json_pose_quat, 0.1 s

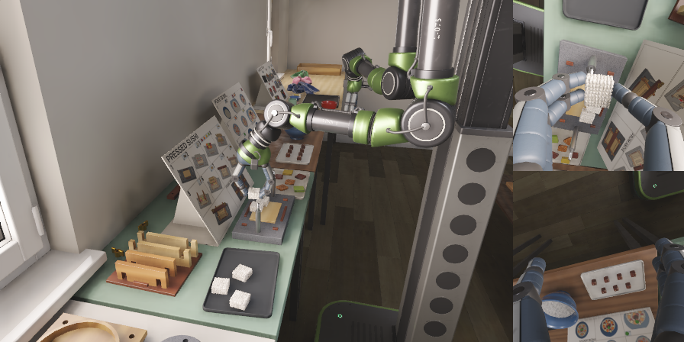R 195 -542 1009, 0 0 -100, 16 99 0, 126, tips 0 -75 146, 12 74 147, -12 74 147. L 438 165 947, 0 1 -100, 98 18 0, 28, tips 0 23 144, 12 -22 146, -12 -22 146. Base. Camera 198 1061 1428, 23 -88 -41, -97 -25 0
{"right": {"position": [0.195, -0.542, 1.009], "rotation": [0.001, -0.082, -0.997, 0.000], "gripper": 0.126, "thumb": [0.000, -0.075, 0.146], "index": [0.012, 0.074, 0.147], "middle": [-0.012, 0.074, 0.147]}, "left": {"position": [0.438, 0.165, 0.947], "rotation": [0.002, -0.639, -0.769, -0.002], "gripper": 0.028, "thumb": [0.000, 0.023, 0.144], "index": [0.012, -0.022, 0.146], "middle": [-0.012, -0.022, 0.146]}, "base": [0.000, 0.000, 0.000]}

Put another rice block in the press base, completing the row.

{"right": {"position": [0.195, -0.543, 1.009]}, "left": {"position": [0.446, 0.102, 0.907], "rotation": [0.000, -0.685, -0.729, 0.002], "gripper": 0.013, "thumb": [0.000, 0.017, 0.142], "index": [0.012, -0.017, 0.144], "middle": [-0.012, -0.018, 0.145]}}
